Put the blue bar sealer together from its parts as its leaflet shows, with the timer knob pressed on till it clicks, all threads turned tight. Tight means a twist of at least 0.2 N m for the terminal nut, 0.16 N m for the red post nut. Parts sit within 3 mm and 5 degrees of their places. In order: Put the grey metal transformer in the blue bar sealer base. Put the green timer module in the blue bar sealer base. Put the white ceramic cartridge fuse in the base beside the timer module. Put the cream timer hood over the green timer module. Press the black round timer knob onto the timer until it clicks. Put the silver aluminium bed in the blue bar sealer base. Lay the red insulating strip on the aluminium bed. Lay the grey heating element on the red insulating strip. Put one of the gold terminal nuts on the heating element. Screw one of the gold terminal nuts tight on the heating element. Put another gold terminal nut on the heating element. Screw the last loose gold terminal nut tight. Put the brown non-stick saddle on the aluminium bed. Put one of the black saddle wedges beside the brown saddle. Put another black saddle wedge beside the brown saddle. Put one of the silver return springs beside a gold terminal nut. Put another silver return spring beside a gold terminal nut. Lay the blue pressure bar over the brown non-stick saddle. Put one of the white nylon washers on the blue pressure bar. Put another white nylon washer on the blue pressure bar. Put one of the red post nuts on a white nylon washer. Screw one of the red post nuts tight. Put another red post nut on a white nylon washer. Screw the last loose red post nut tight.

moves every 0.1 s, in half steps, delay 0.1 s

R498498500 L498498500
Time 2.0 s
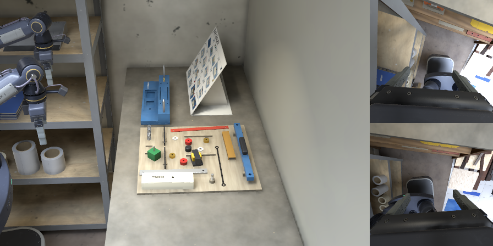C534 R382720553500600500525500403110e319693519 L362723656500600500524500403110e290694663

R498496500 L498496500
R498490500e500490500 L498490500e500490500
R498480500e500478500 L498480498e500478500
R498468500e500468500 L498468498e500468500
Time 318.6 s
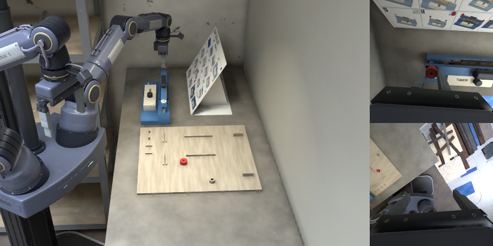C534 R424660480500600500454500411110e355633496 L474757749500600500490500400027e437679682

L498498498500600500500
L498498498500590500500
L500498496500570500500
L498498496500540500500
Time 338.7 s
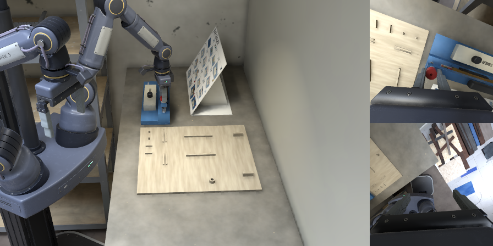C534 R424660480500600500454500411110e355633496 L477756667501600500473500596027e433639639

L494504494
L494506494498500502500
L494506494498494502500
L494504494
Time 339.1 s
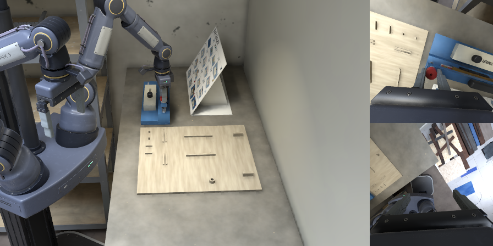C534 R424660480500600500454500411110e355633496 L477756667501600500474500597027e433639639

L494504494498500502500
L494504496498506502500
L494506496498506500500
L494506496498502500500
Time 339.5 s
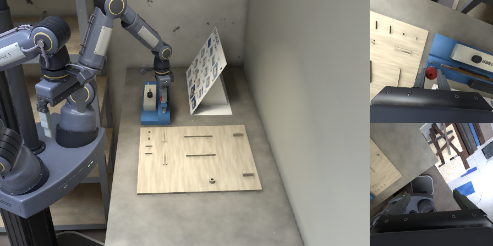C534 R424660480500600500454500411110e355633496 L477756667501600500475500597027e433639639

L494504496498494502500
L496504496498492502500
L496506496498498502500
L496504496498506502500
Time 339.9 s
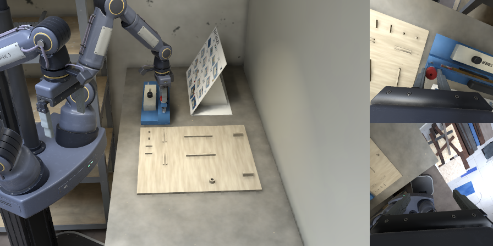C534 R424660480500600500454500411110e355633496 L477756667501600500472500596027e433639639

L496504496498508500500
L498506494
L498506494498496502500
L496504494498492502500
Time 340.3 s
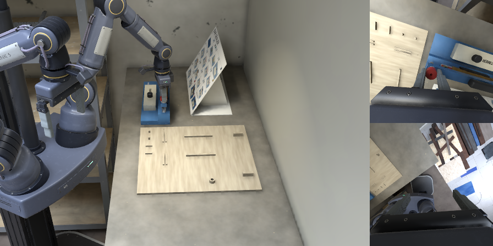C534 R424660480500600500454500411110e355633496 L477756667501600500475500597027e433639639

hold
L495504492498502500500
L495506492498508500500
L494504494
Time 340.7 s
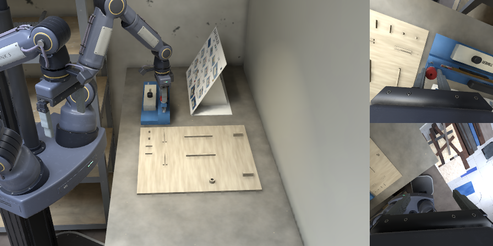C534 R424660480500600500454500411110e355633496 L477756667501600500474500596027e433639639

L494504494498498500500
L494506494498492502500
L492506495
L494504496498502500500
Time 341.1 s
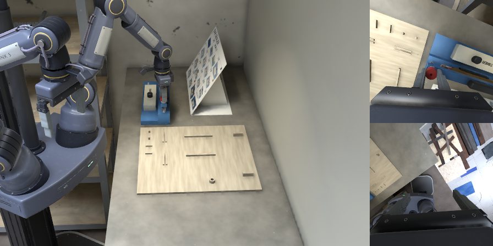C534 R424660480500600500454500411110e355633496 L477756667501600500472500596027e433639639

L494504496498506502500
L494506498498506502500
L494504498498500500500
L496504498500494500500
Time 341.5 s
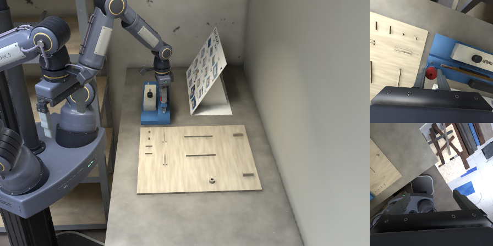C534 R424660480500600500454500411110e355633496 L477756667501600500475500597027e433639639

L498506498500494502500
L498506498498498502500
L498504498498506500500
L500504496500508500500
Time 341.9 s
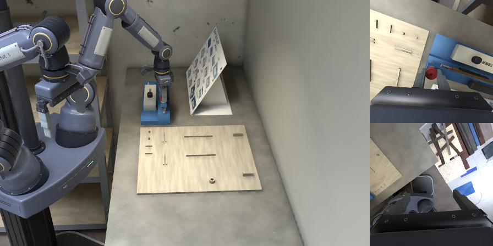C534 R424660480500600500454500411110e355633496 L477756667500600500473500596027e433639639

L500504496500502500500
L500504496498496500500
L500506494498492500500
L499504492500496500500
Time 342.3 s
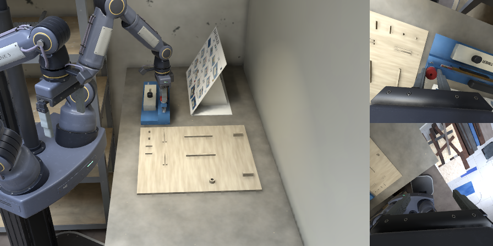C534 R424660480500600500454500411110e355633496 L477756667500600500473500596027e433639639

L499504492498504500500
L497504492498508500500
hold
L495506490498498500500
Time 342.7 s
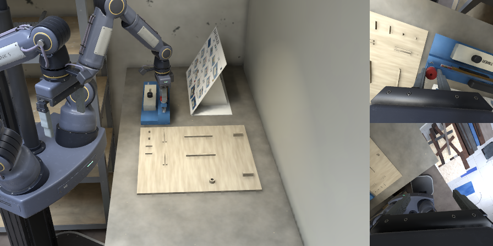C534 R424660480500600500454500411110e355633496 L477756667500600501475500597027e433639639

L495504490498494500500
L493504490
L493504492498500500500
L494506494
